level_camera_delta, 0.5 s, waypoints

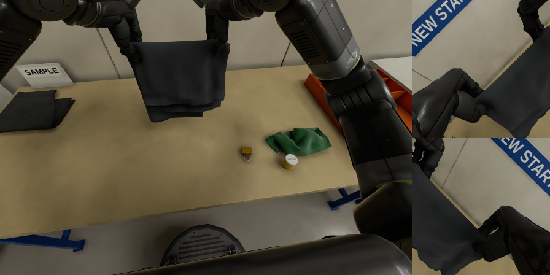R 19 208 442, -11 97 23, -40 -26 88, 4, tips 15 28 124, 21 47 124, 5 47 126, -13 48 122, -28 86 110. L -167 209 416, 4 97 25, -15 26 -96, 4, tips 16 -29 124, 21 -49 125, 2 -48 126, -13 -48 122, -27 -49 109. Base. Head -8 52. Camera 586, 0 81 59, 100 -1 0

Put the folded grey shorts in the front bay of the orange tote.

R500500500498500500496t504534486i497482491m500491495r500500500l500500500 L500499500498500500496t503462483i497521490m503510494r500500500l500499500 B497459500 E499500
